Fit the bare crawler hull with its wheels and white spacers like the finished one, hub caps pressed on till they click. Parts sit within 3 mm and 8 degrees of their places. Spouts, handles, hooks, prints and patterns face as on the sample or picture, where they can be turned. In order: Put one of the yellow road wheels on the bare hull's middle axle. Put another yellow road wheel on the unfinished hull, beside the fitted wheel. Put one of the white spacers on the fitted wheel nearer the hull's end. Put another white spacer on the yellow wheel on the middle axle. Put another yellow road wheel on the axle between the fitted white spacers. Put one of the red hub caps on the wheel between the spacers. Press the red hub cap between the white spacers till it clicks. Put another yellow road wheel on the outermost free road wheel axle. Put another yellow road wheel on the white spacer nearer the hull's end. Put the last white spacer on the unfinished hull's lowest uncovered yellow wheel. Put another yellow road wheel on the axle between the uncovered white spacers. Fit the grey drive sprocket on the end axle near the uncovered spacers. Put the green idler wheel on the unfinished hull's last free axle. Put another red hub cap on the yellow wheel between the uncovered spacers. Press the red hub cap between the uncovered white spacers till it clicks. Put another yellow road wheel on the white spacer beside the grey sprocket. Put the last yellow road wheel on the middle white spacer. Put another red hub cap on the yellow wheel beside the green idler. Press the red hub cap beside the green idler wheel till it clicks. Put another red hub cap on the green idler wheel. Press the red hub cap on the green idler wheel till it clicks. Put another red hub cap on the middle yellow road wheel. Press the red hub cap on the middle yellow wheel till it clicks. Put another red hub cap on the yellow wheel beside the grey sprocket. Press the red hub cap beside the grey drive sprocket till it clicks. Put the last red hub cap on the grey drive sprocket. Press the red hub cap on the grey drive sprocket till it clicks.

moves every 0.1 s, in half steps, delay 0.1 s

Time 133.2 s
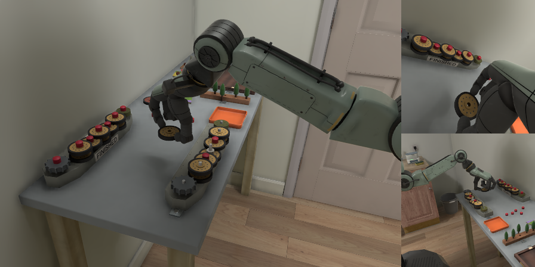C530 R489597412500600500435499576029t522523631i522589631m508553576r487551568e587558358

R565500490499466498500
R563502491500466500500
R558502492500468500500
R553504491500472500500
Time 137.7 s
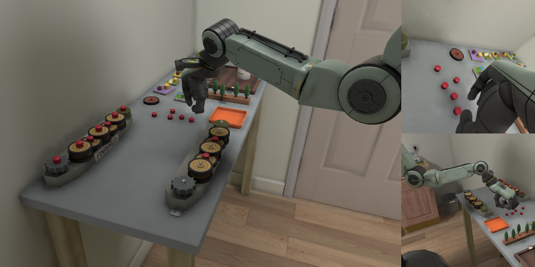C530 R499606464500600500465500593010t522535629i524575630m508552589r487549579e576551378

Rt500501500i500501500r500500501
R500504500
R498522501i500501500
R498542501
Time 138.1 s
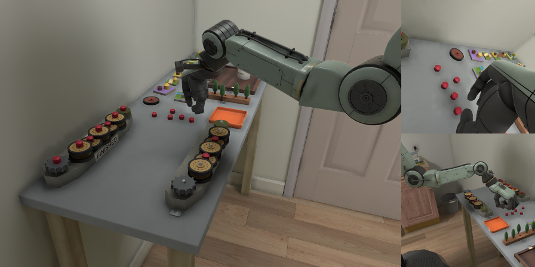C530 R499607464500600500464500593009t522536628i524576630m508552590r487548580e576552378

R500544500
R500538500t500501500i500498500
R500524500t500505500i501495500
R500514500
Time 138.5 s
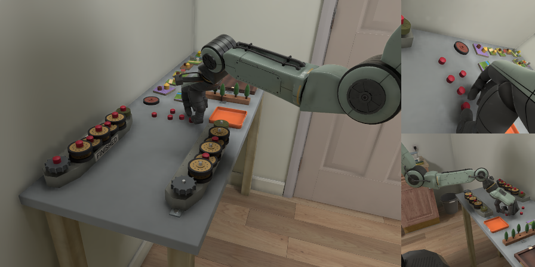C530 R498616464500600500464500593009t522536628i524575631m508552590r487549580e576551378

Ri501495500
Rt500497500i499500500
Rt500499499i500499499m500500499r500500499
Rt500502498i500497498m500499496r500500496
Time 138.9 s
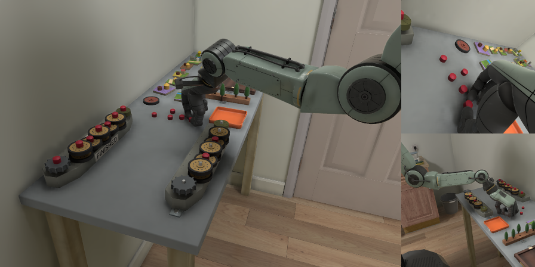C530 R498616465500600500464500593004t522539629i524572630m508552590r487548580e575551379

hold
Ri500496499m500500496r500500496
R500496500t500503500m500500496r500500497
R500490500m500500496r500500497
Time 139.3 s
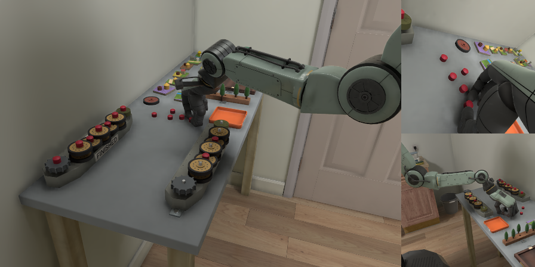C530 R498617464500600500464500593003t522539627i524570629m508552586r487549576e576551378

R502484496m500500496r500500497
R505480489500496500500t501504499i501496499m500500496r500501497
R511468475500490500500m500500496r500501497
R521460457500484500500
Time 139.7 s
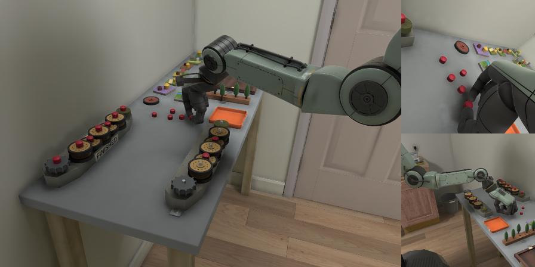C530 R499613463500600500462500593002t522539628i524570630m508552580r487549572e578553376

R527454443500478500500m500501497r500501497
R534450431499474498500
R536452424499472498500
R536460424497472500500m500501498r500501498
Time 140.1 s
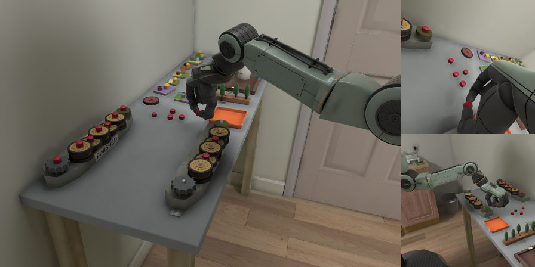C530 R505603451500600501449499586003t522539628i525570630m508553577r487550569e586557368

R536474424497472500500
R534484428497472500500
R529496439497476500500
R523506451500482500500
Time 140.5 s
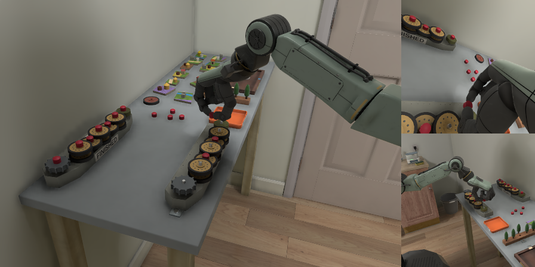C530 R513597433500600501431499572003t522539628i525570630m508554575r487551567e599560356

R515512469500488500500
R507510485497494500500
R502506496
R502502499
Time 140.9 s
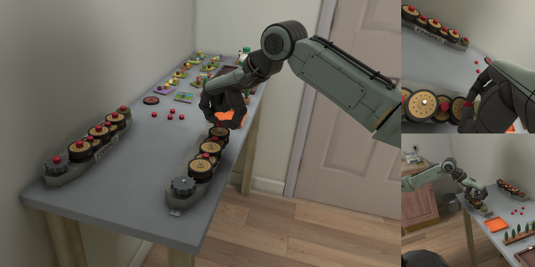C530 R516599427500600500425500567003t522539628i525570630m508554575r487551567e603560353

hold
hold
R497502500
R497506500
